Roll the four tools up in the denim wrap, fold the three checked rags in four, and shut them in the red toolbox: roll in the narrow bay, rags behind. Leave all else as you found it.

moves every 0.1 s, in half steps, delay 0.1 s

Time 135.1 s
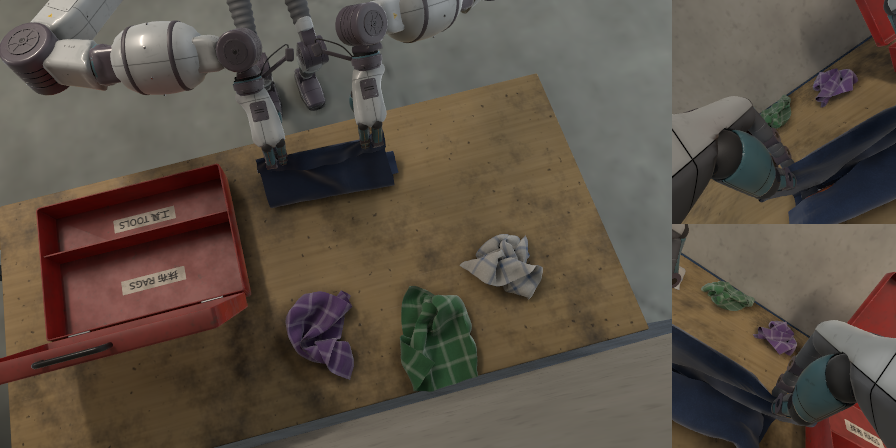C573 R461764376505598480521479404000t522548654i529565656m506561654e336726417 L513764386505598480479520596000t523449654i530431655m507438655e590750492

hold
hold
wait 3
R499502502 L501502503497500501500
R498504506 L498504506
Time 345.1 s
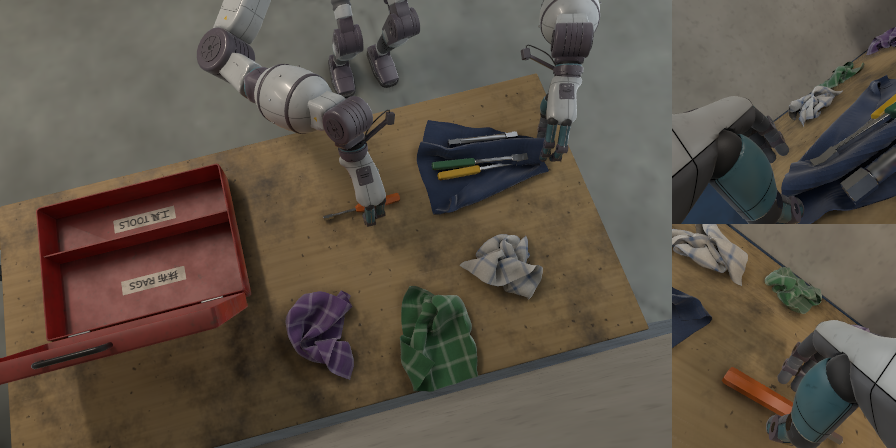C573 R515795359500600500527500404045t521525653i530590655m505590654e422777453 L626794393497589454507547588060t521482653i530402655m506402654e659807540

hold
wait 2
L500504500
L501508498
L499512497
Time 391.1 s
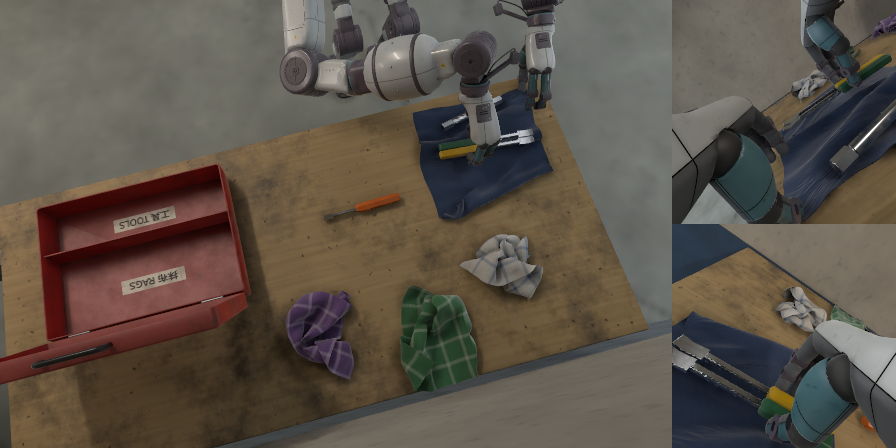C573 R582788393501600500518499402033t521524654i528578655m505578655e475784444 L620796431504591459492541591060t521482653i530402655m506402654e661814567

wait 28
Lt500501501
hold
hold
Lt500501500
hold
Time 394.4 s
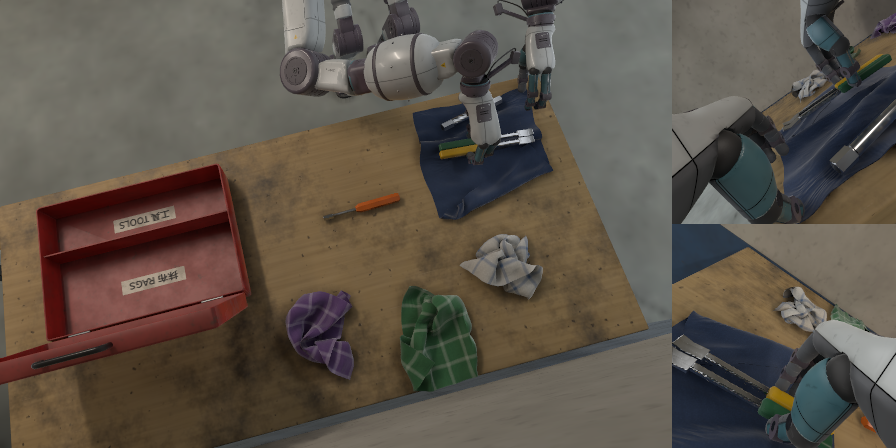C573 R582788393501600500518500402033t521524654i528578655m505578655e475784444 L620796431504591459492541591060t521482653i530402655m506402654e661814567

hold
hold
hold
hold
Lt500502499
hold
hold
hold
hold
hold
Lt500501501
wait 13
Lt500502500
hold
hold
hold
R501500503
R501504506 Lt500502499
R503508509501502503500
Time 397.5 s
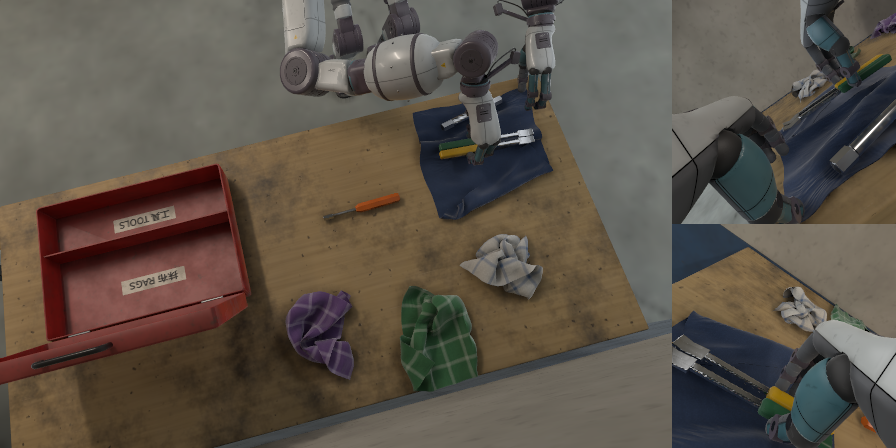C573 R582788393501600500518500402033t521524654i528578655m505578655e475784444 L620796431504591459492541591060t521482653i530402655m506402654e661814567

R503512514e500500500
R504516515
R501520513500502500500
R502520508 Lt500501501
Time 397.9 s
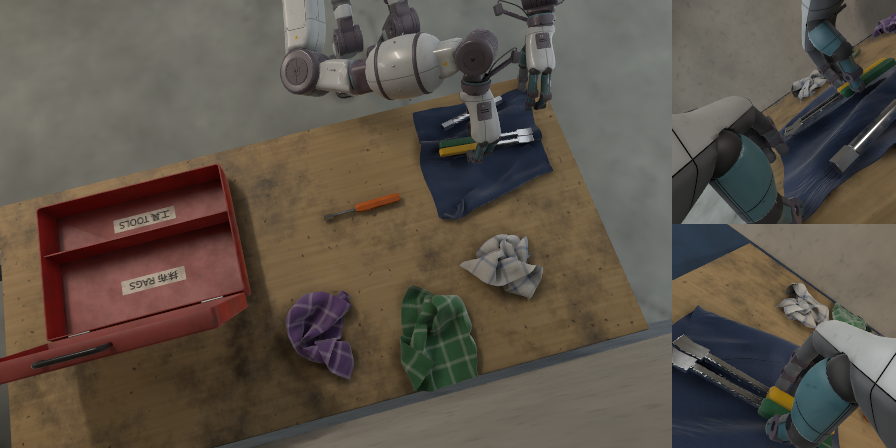C573 R583791395499600500517500402033t521524654i528578655m505578655e475785444 L620796431504591459492541591061t521483652i530402655m506402654e661814567

R501518506
R501514503
R501510503
Lt500501500
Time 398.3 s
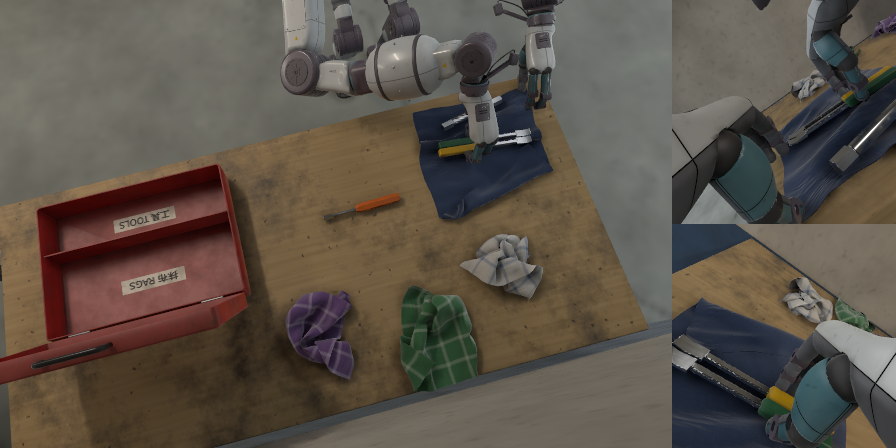C573 R583795397500600500517500401033t521524654i528578655m505578655e475788445 L620796431504591459492541591060t521483653i530402655m506402654e661814567

R500500500
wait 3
Lt500500501
hold
hold
Lt500501500
hold
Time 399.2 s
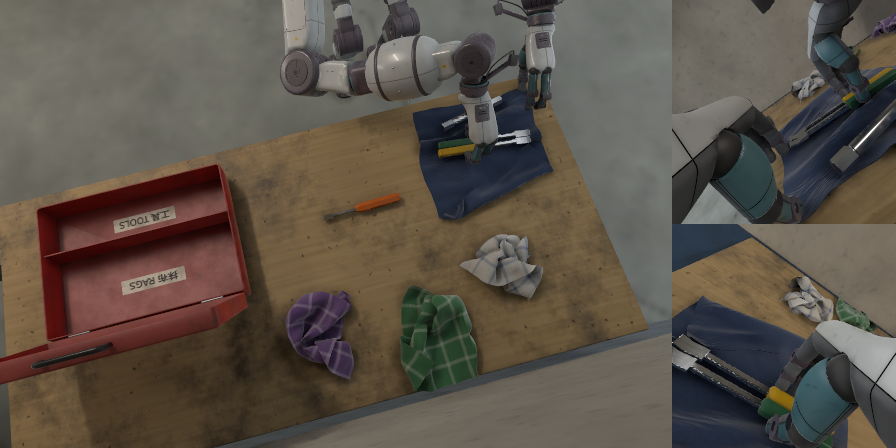C573 R583795397500600500517500401033t521524654i528578655m505578655e474788446 L620796431504591459492541591060t521482654i530402655m506402654e661814567

R500502500 Lt500501499
R500504500
R500508500
R500510500 Lt500501500
R500510500
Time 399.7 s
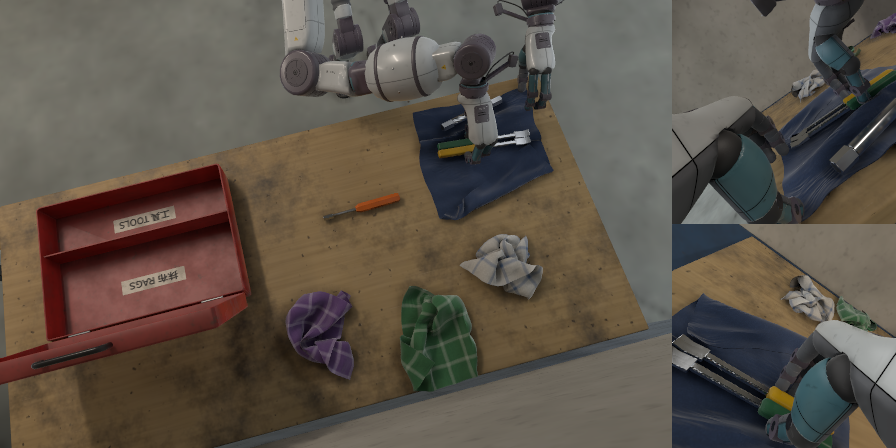C573 R583797397500600500517500401033t521524654i528578655m505578655e474788446 L620796431504591459492541591060t521482653i530402655m506402654e661814567

R500508500 Lt500501500
R500506500
R500506500
hold
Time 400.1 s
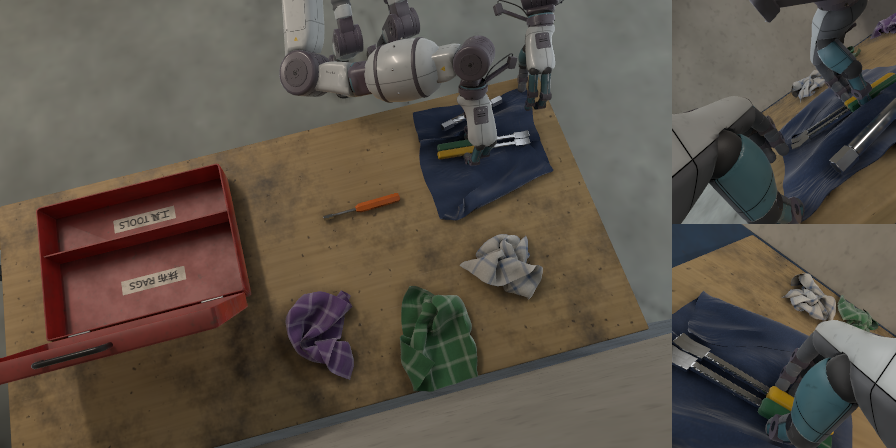C573 R583798397500600500517500401033t521524654i528578655m505578655e474789446 L620796431504591459492541591060t521482653i530402655m506402654e661814567

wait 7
Lt500501501
hold
hold
hold
hold
Lt500502500
hold
hold
Lt500502499
hold
hold
hold
hold
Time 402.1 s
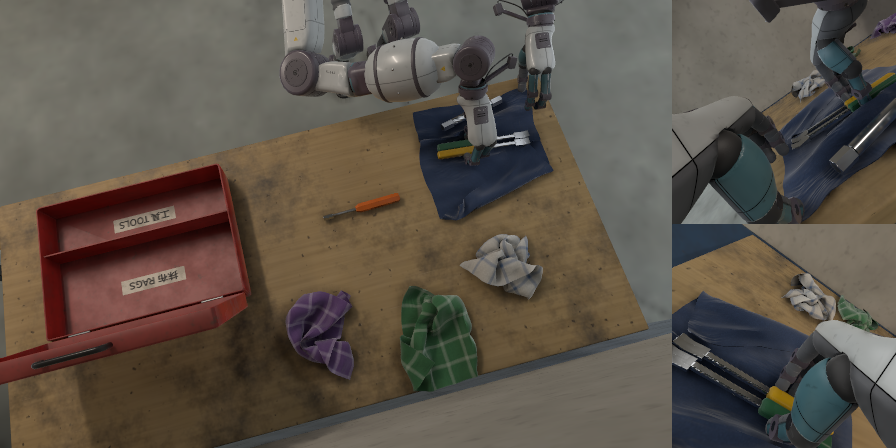C573 R583798397500600500516500401033t521524654i528578655m505578655e474789446 L620796431504591459492541591060t521482653i530402655m506402654e661814567

hold
hold
hold
Lt500501501
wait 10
Lt500502499
hold
hold
hold
hold
hold
Lt500501501
hold
Lt499500501
hold
hold
Lt500501500
hold
hold
hold
R500502500t503535491i501478492m501488495
Rt502522496i501491497m501498498
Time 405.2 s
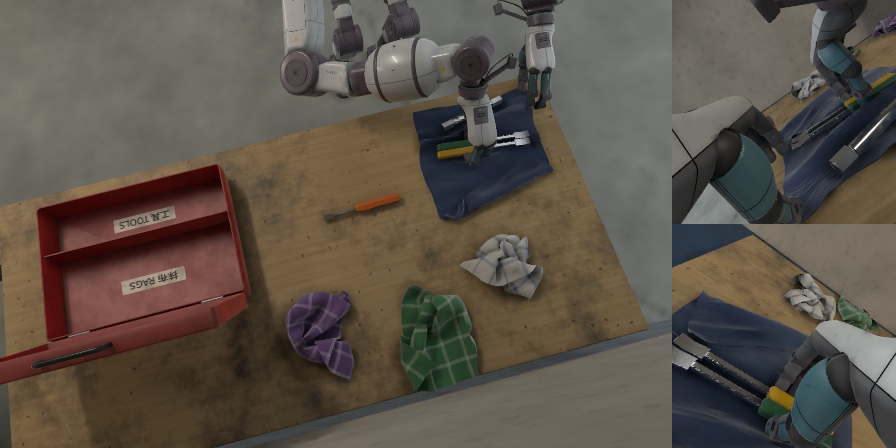C573 R583798397500600500516500401033t521524654i529578655m505578655e474789446 L620796431504591459492541591060t521482654i530402655m506402654e661814567

R500500500t501505499i501509499m501509499
R500498500t500496499i500517499m501516499
Rt500494500i500517499m500515499
Rt500492500i500514499m500511500 Lt500501499
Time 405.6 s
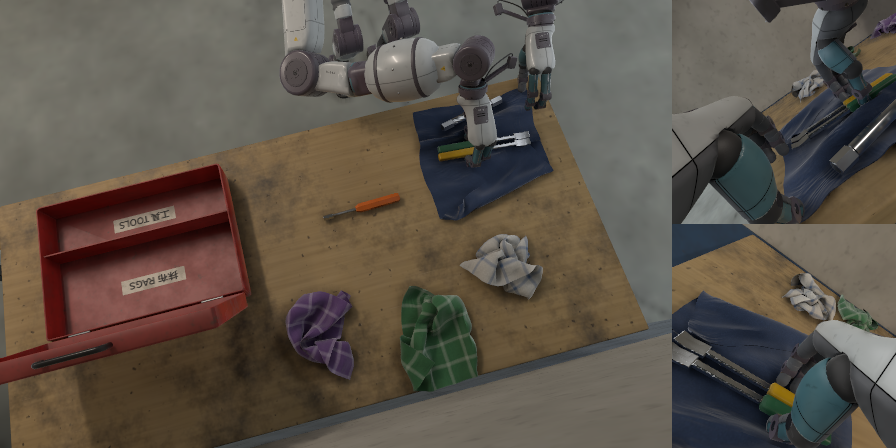C573 R583798397500600500517500401045t521524653i530589655m506590654e474789446 L620796431504591459492541591060t521482654i530402655m506402654e661814567

Rt500497500i500505500m500504500
Ri500500501
Ri500498500
Ri500498500
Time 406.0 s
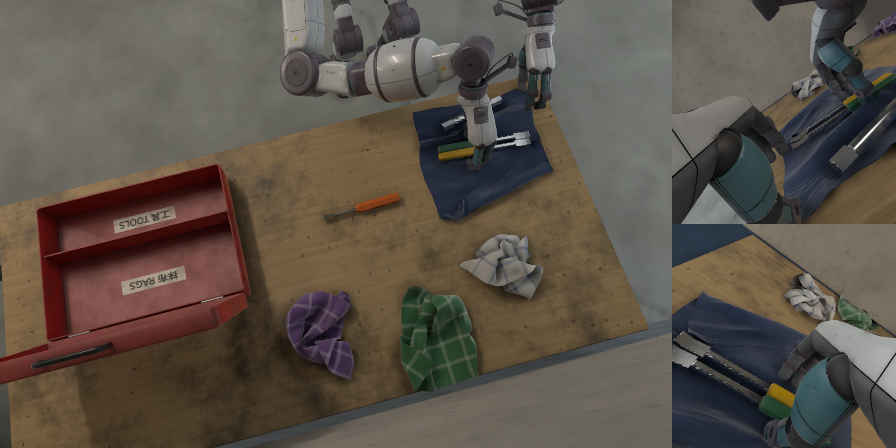C573 R583798397500600500517500401057t521519653i530597655m506597654e474789446 L620796431504591459492541591060t521483653i530402655m506402654e661814567

hold
Lt500500501
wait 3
R500500500
hold
hold
R500494500 L500498500t500497500i500504500m500503500
R500488500 L500494500t500493500i500507500m500506500
R500478500 L500488500t500490500i500510500m500509500
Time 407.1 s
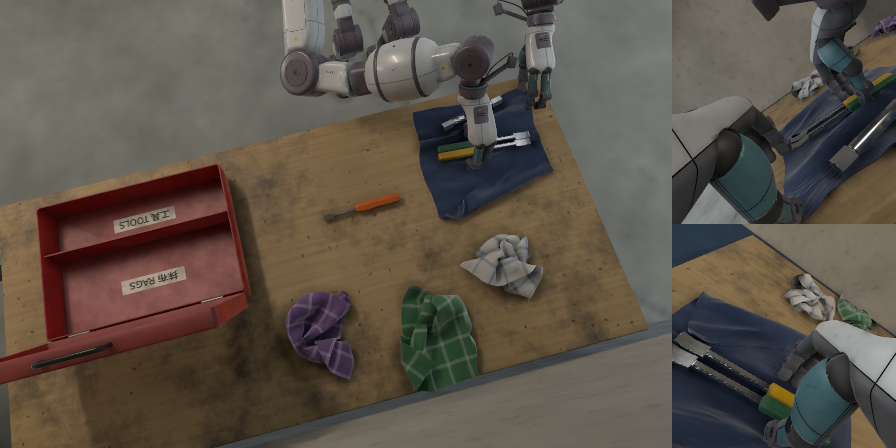C573 R583797397500600500517500401057t521519653i530596655m506597654e474789446 L620796431504591459492541591059t521482653i530403655m506402654e661814567

R498470499 L500482500t500495500i500505500m500509500
R493462495e500476490 L498476499502498501500t500496500i500505500m500504500
R484462491e491476489 L496474499t500497500m500503500
R463468479500498500500e472480491 L489476498506494502500t500497499m499500500
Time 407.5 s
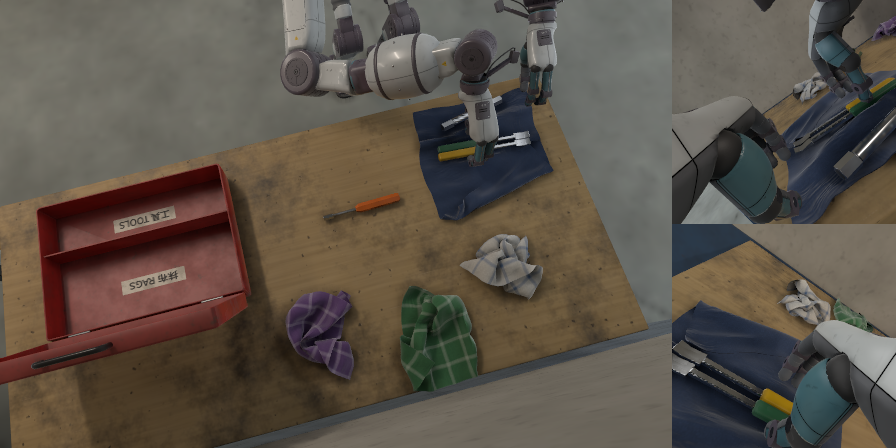C573 R582790396500600500517500401057t521519653i530596655m506597654e474785444 L620792431503591460491540591041t522473653i530412655m506412654e662812563

R444476469 L483484496511492502500t501489498i500507499m500504500
R427480457501496498500 L478484492513490502500t500499500i500501500m500499500
R420486454501496498500 L477488494516488501500t500495499i500504499m500502500
R415490454500496500500 L477488494516488501500t499504501i500497500m500500501
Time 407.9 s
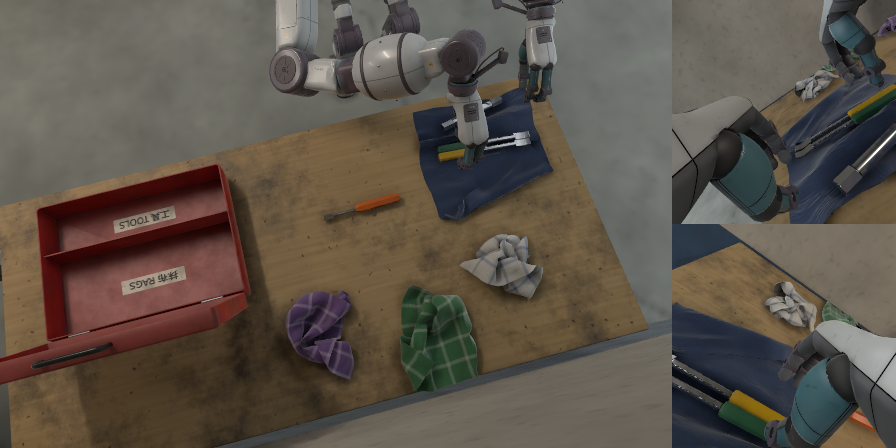C573 R572786391500600500518500402057t521519653i530596655m506597654e467783444 L617789431504594465486535593030t522466652i530417654m506414654e660812556

R415490454500496500500e430486503 L477488494516488501500m500501500
R418490453500496500500 L476490493515488503500
R418492453500496500500 L474490492515488503500
R420498457500496500500 L470494491513486502500
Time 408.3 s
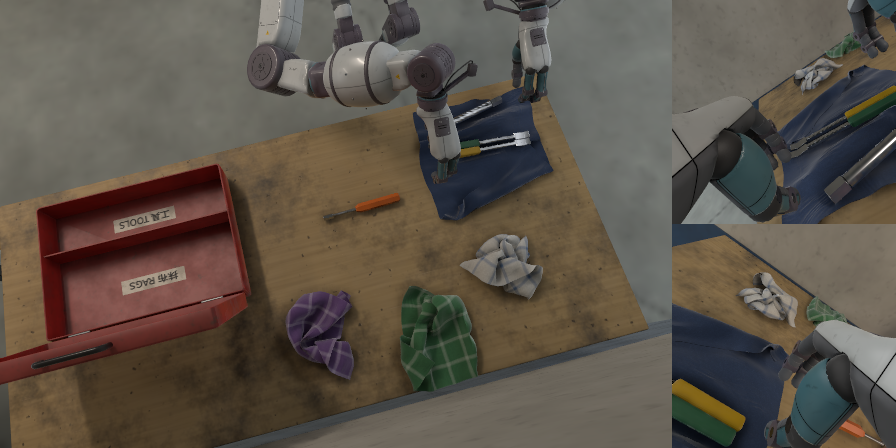C573 R555784381500600500521500402057t521519653i530596655m506597654e453781444 L613787430505597476477525594035t521470653i530414654m506414654e656810543

R422502458500496500500 L467496492513486502500
R424508459 L464500492514486505500
R425508460500498500500e445492513 L462502491514488505500
R425510460500496500500e447490514 L462504491514488505500
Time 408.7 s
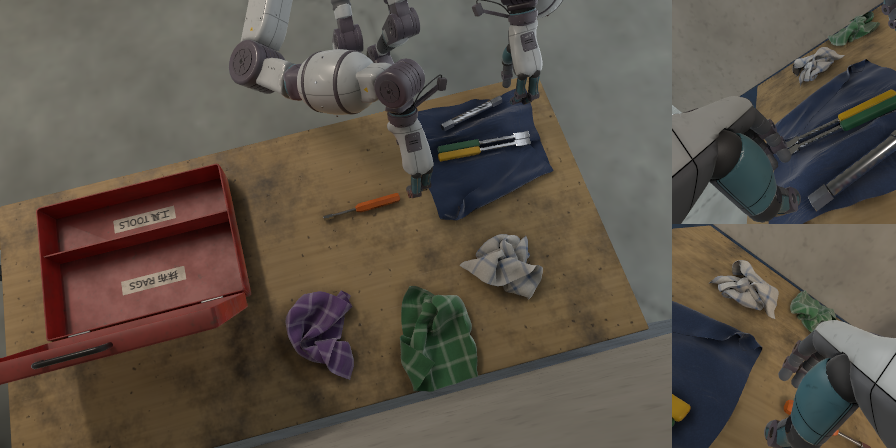C573 R539784372500600500524500403057t521519653i530596655m506597654e441781447 L606786429504599485468515593035t521470653i530414654m506414654e650809531

R426508459e451492515 L462504491512486504500
R430510461e455496515 L462504491512486504500
R433514466500498500500 L462508491512488504500e471492458
R444522471 L471514492509492504500e489486473
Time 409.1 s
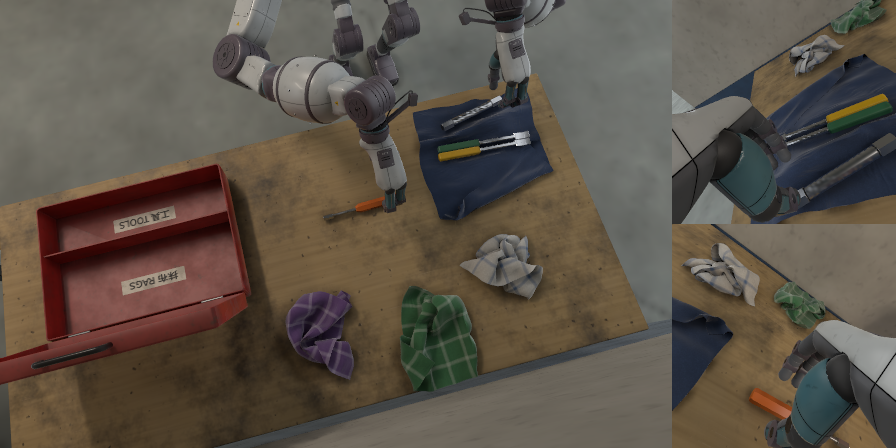C573 R525786364500600500526500403057t521519653i530596655m506597654e431779450 L598787427502600495458506591035t521470653i530414654m506414654e643809520

R459528479 L477520494506494502500e504486488
R476532489 L488528496e503498499
R487530494 L492526497502498501500e498506506
R496526499 L496522499
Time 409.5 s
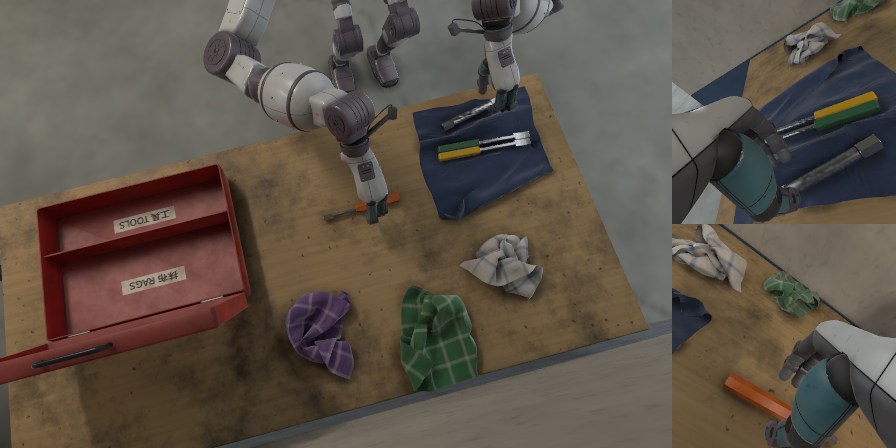C573 R515791359500600500527500404057t521519653i530596655m506597654e425780452 L593791426500600500454500589035t521470653i530414654m506414654e641807517

R497516501 L496514499
R499508502
L500502500
hold
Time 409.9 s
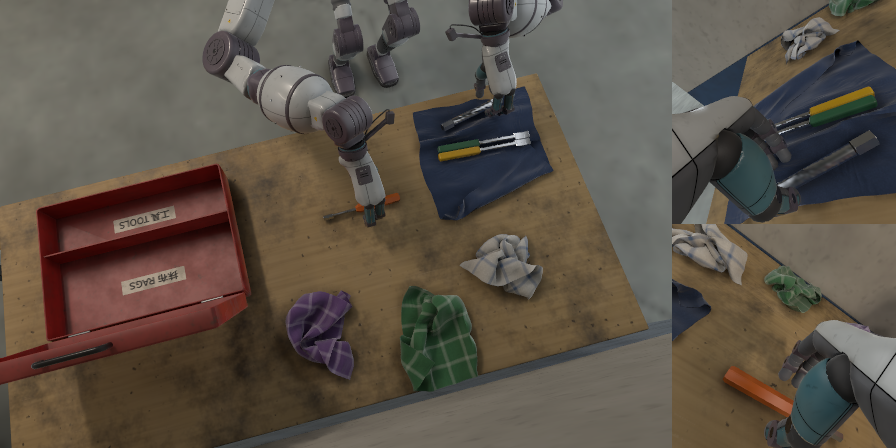C573 R515795359500600500527500404057t521519653i530596655m506597654e424781454 L592794426500600500454500589035t521470653i530414654m506414654e641808518

hold
R501502498500498500500t500503500i500497500m500497500 L500504500t500498500i500502500m500501500
R501504498t500505500i500495500m500495500 L500508500t500495499i500501500
R501508496i500495500 L500512500t500498500i500500501
R501512496t500504500i500496500m500495500 L499516502t500498500i500499500
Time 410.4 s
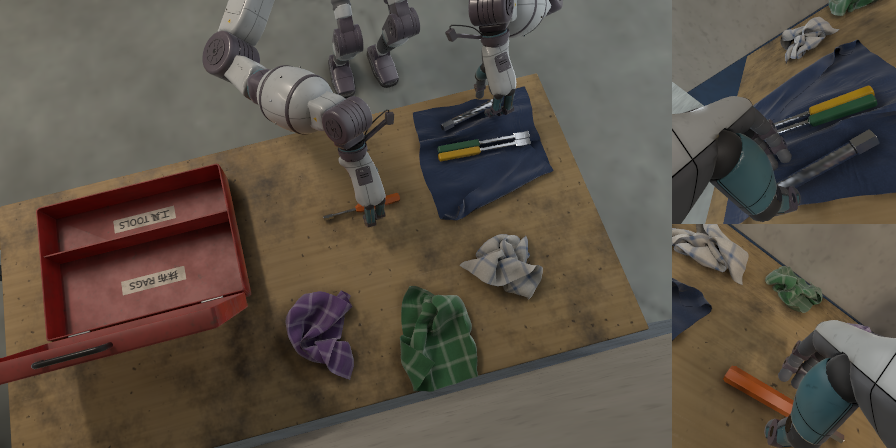C573 R515795359500600500527500404052t521521653i530593655m506594654e425781454 L592795426500600500454500589033t521468653i530415654m506415654e641809519

R502512497t500503500 L499514502t500495499i500503499m500501500
R501508498i500498500m500499500 L502510501t500501500i500501500
Rt501510499i500493499m500497500 L502504501
Rt500501500i500499500m500499500
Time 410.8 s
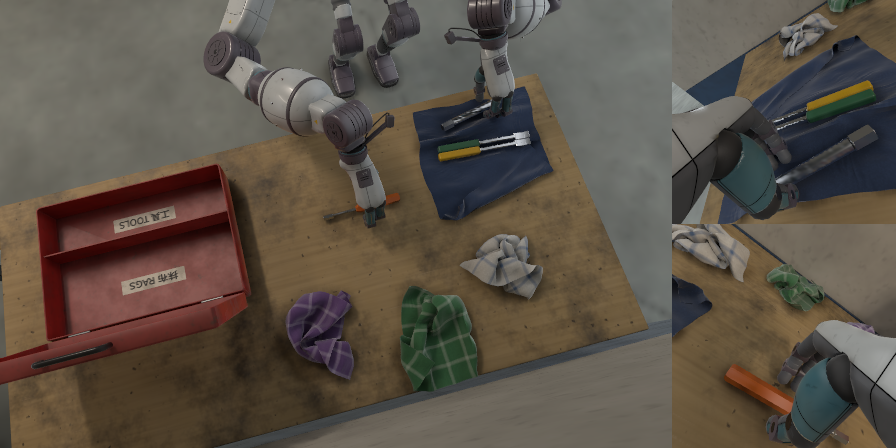C573 R515797358500600500527500404044t521526653i530589655m506590654e425782454 L592797426500600500454500589028t521465653i530416654m506416654e641810520

Rt500504500i500497500m500498500 L498500499500502500500
Rt499496501i500504501m500501501
Rm500501500 L500500500
hold
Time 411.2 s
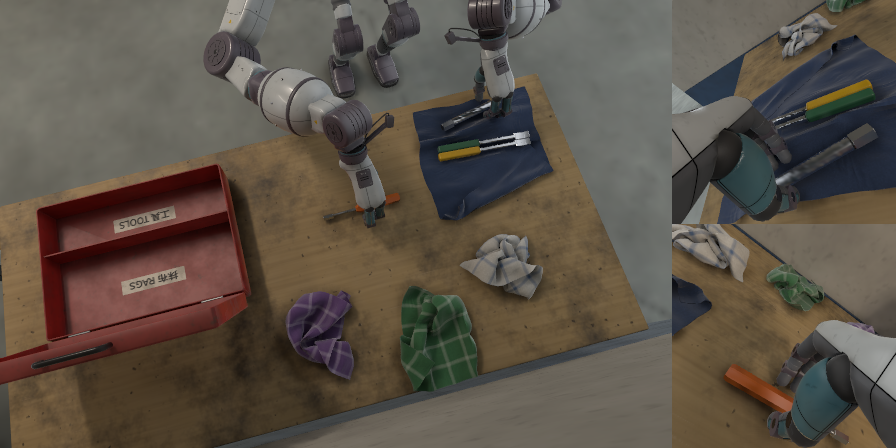C573 R515797358500600500527500404037t522529653i530587655m506588654e425782454 L592798426500600500454500589032t521468653i530415655m506416654e641810520

R500502500t500499500
R500504500
R500508500
R502512501500498500500
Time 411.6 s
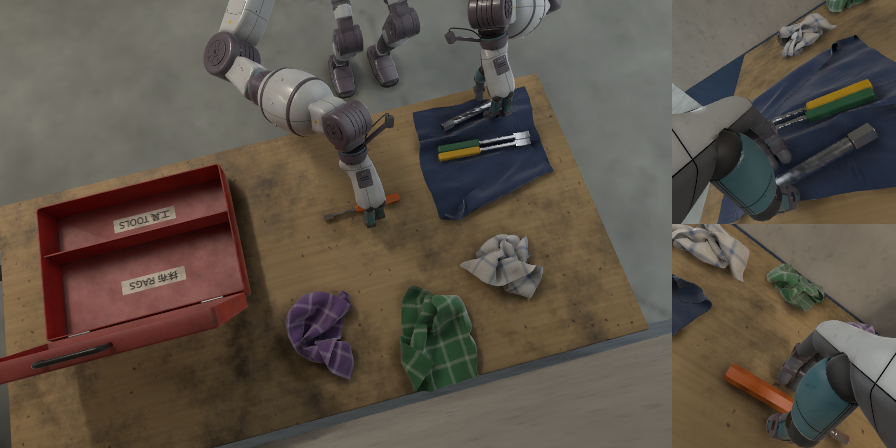C573 R515798358500600500527500404042t521527653i530589655m506589654e425782454 L592798426500600500454500589032t521468653i530415655m506416654e641810521

R502512501
R500500500500500500500
hold
Ri500500499
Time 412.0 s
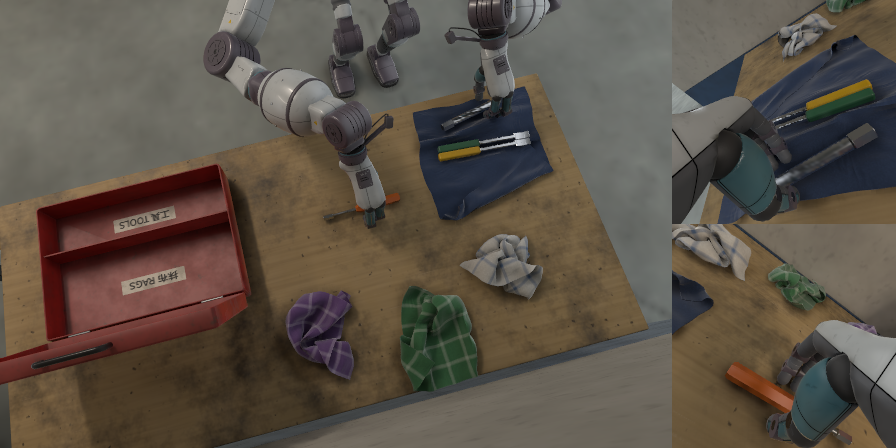C573 R515799358500600500528500404042t521527653i530590655m506589654e425783455 L592797426500600500454500589032t521468653i530415655m506416654e641810521

hold
hold
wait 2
L500502500
L500504500
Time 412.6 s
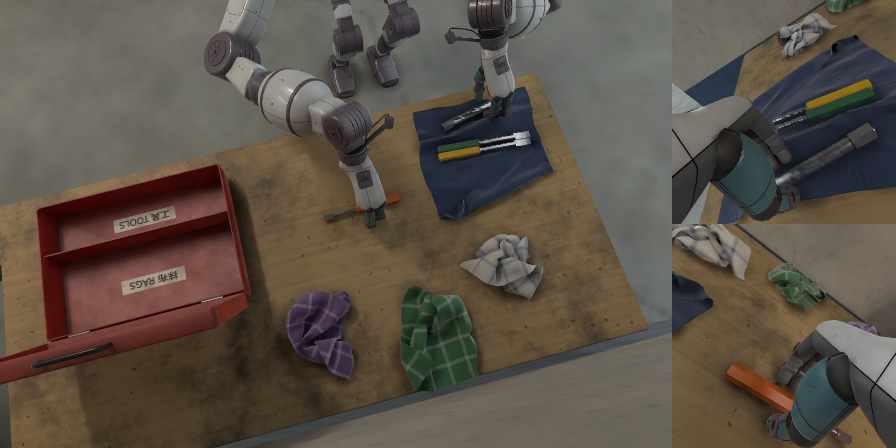C573 R515799358500600500528500404042t521527653i530589654m506589654e425783454 L592798426500600500454500589032t521468653i530415655m506416654e641810521

L500508500
L500510500
L500512500
L500510500
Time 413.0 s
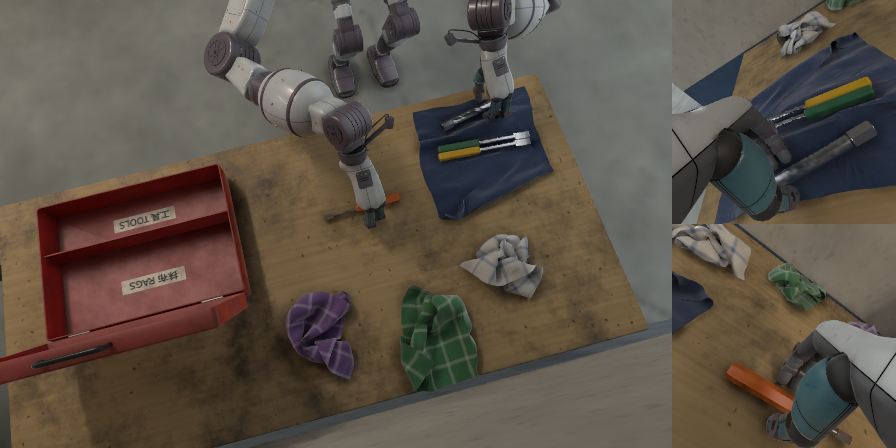C573 R515799358500600500528500404042t521527653i530589654m506589654e425783454 L592799426500600500454500589032t521468653i530415655m506416654e641811521

L500506500500498500500
hold
L500500500500500500500
hold
hold
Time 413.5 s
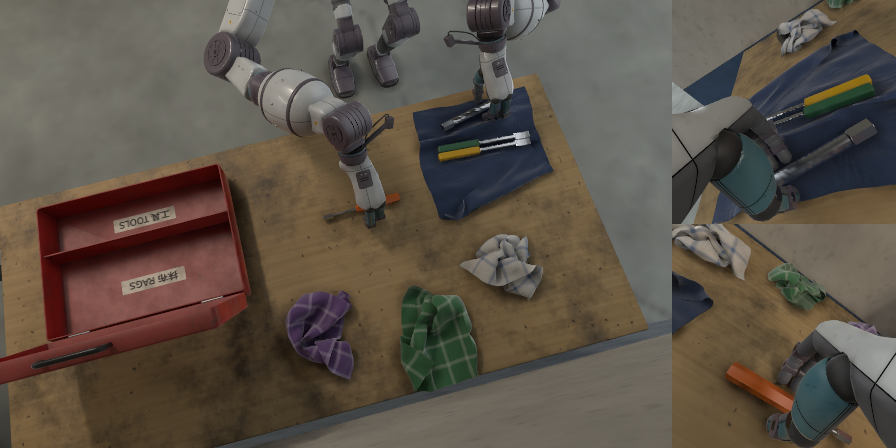C573 R515799358500600500528500404042t521527653i530589654m506589654e425783454 L592800426500600500454500589032t521468653i530415655m506416654e641811522

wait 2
Lt500501501
Lt500499501i500503500m500501501
L498498499t500495500i500506500m500504500
Lt500494500m500505500
Lt500494500i500506500m500505500
Lt500495500i500506500m500505500
